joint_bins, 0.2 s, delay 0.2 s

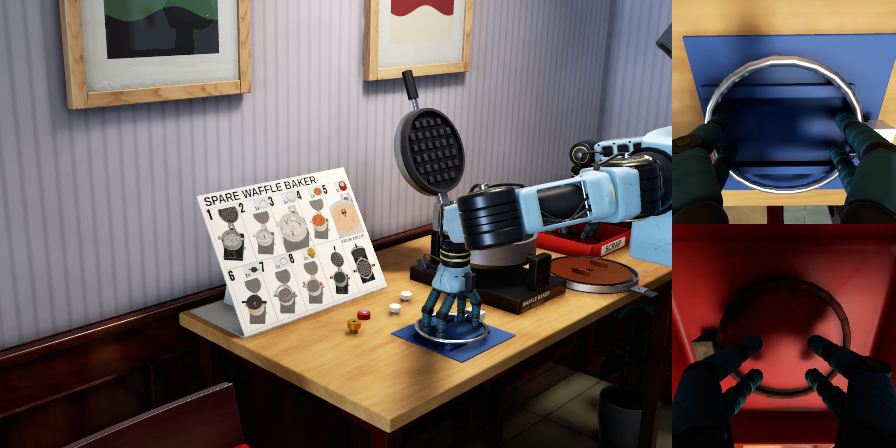R joints 81 63 -94 69 -89 76 7, 519 -461 38, 1 0 -100, -100 1 -1, 41, tips 18 -27 131, 19 30 131, -19 29 131, -19 -30 131. L joints 80 74 -100 121 -103 75 -42, 384 287 23, 0 0 -100, -3 -100 0, 93, tips 19 55 132, 19 -54 132, -19 -55 132, -19 55 132. Torso joints 666. Base. Camera -495 1502 664, 68 -68 -28, -71 -71 1

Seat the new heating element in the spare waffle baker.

129 114 130 137 125 130 131 51 128 128 128 128 126 128 128 127 128 128 129 128 137 130 138 133 139 142 148 255 128 129 128 128 126 127 128 127 128 128 130 127 128 128 128 128
